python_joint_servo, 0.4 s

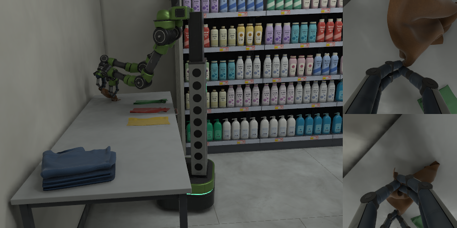R joints -1 39 68 36 -88 119, 715 -148 924, 0 0 -100, -40 -92 0, 0, tips 0 -8 144, 12 2 146, -12 3 146. L joints -22 27 81 42 -101 88, 584 -60 881, 16 -9 -98, -52 -86 0, 0, tips 0 6 144, 12 -3 146, -12 -3 147. Torso joints 610. Base. Camera -285 2260 1452, 16 -94 -30, -99 -15 -4
right.servo_j([-0.013, 0.677, 1.195, 0.626, -1.541, 2.083])
right.gripper.move(0.000)
right.move_thumb(0.000, -0.008, 0.144)
right.move_index(0.012, 0.002, 0.146)
right.move_middle(-0.012, 0.003, 0.146)
left.servo_j([-0.378, 0.463, 1.420, 0.731, -1.768, 1.528])
left.gripper.move(0.000)
left.move_thumb(0.000, 0.006, 0.144)
left.move_index(0.012, -0.003, 0.146)
left.move_middle(-0.012, -0.003, 0.147)
torso.move(0.610)
base.move(0.000, 0.000, 0.000)

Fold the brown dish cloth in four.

right.servo_j([-0.021, 0.625, 1.245, 0.602, -1.506, 2.133])
right.move_thumb(0.000, 0.019, 0.128)
right.move_index(0.012, -0.021, 0.133)
right.move_middle(-0.012, -0.017, 0.134)
left.servo_j([-0.399, 0.254, 1.765, 0.733, -1.703, 1.563])
left.move_thumb(0.000, -0.020, 0.128)
left.move_index(0.012, 0.017, 0.134)
left.move_middle(-0.012, 0.020, 0.134)
